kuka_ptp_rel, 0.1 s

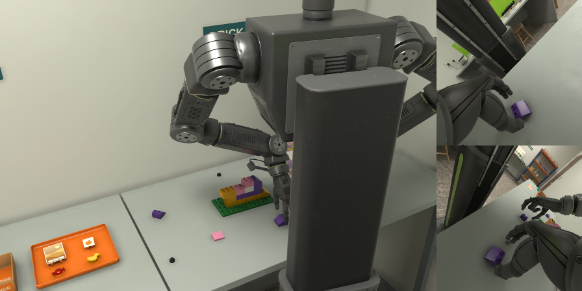R joints 29 66 -92 105 97 -29 -90, 222 -229 45, 1 0 -100, -23 97 0, 54, tips 12 6 104, 20 73 106, 5 73 105, -8 34 56, -18 33 50. L joints 44 13 -105 87 82 -69 -99, 203 -8 42, 0 0 -100, 99 12 0, 50, tips 13 -8 104, 20 -70 105, 5 -71 106, -8 -34 55, -18 -33 50. Torso joints 912. Base. Camera -761 405 817, 86 -20 -46, -24 -97 -3

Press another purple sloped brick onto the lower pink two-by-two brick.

R: GRIP(54.1)
L: PTP_REL {A1 -0.53, A2 -0.41, A3 -0.04, A4 -1.43, A5 -0.03, A6 0.32, A7 -0.93}
L: GRIP(42.1)
L: SET_thumb({thumb_x 0.0, thumb_y -1.4, thumb_z 0.0})
L: SET_index({index_x 0.0, index_y 2.2, index_z 0.0})
L: SET_middle({middle_x 0.0, middle_y 2.1, middle_z 0.0})
